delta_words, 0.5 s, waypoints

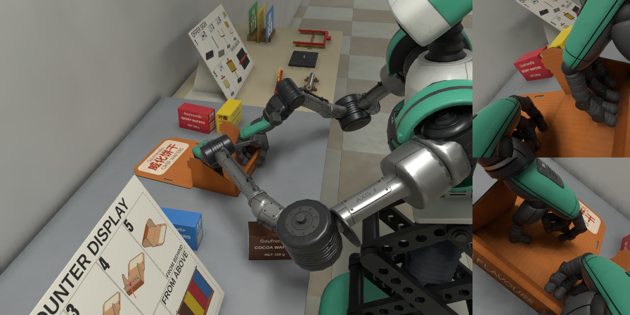R 45 662 984, 8 99 -8, -95 10 28, 25, tips 15 33 124, 21 73 125, 4 74 125, -12 69 122, -25 69 109. L -59 675 967, 3 96 28, 32 25 -91, 29, tips 16 -17 107, 16 -77 108, 6 -44 74, -10 -41 66, -21 -39 60. Base. Camera 683, 0 55 83, 100 1 0

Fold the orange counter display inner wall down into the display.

R right 3 away 2 tipaway 1 tipleft 2 close 14t500502500i500496499m500499500r500499500l498499500 L right 1 down 17 tipaway 1 open 4t500504499i500500500m500500500l500500500 B500500500
